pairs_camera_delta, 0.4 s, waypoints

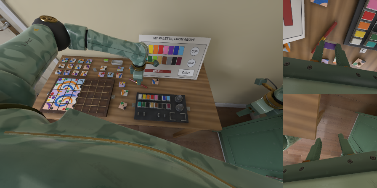R 492 85 494, 1 47 88, 93 -33 16, 44. L -11 -80 625, 0 46 89, -10 88 -46, 29. Base. Camera 583, 0 -47 -88

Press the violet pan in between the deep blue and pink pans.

R: position x=+0 y=+0 z=+0 | L: position x=+100 y=+65 z=-32 rotation rx=-0.4 ry=-0.5 rz=-1.6 grip=-29 | base forward=+0 left=+0 turn_left=+0.0
